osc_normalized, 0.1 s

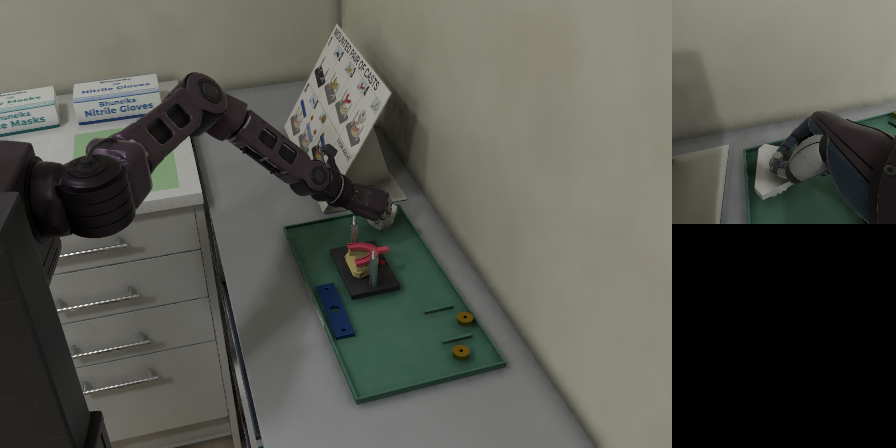R 448 -618 47, 56 -32 -77, -45 -89 4, 2, tips 13 29 104, 13 50 105, 5 37 58, -8 34 52, -17 32 47. Base. Camera -825 -430 903, 82 -6 -57, -9 -100 -3

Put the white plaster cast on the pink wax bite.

[-0.001, -0.001, 0.005, 0.000, 0.000, 0.000, 1.00, 0.000, 0.000, 0.000, 0.000, 0.000, 0.000, 0.000, 0.001, -0.009, 0.000, 0.000, 0.000, 0.000, 0.000, 0.000, 0.000, 0.000, 0.000]
